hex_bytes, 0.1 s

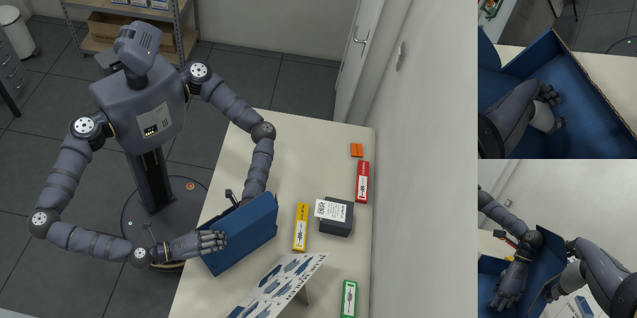R -77 1209 552, 69 67 26, 67 -73 10, 94, tips 11 -8 124, 18 102 124, 4 100 126, -12 100 121, -28 100 105. L 0 1417 665, 22 94 25, 76 -33 56, 27, tips 15 -23 124, 21 -64 123, 4 -65 123, -12 -68 120, -28 -74 109. Base. Camera 1437, 1 81 59, 100 -1 0

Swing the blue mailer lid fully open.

81F86B86480581080B29D80080080080080080080080080080080080080080080080080080080080080094E8008008008027ED8007FE7ED807800800800800800800800800800
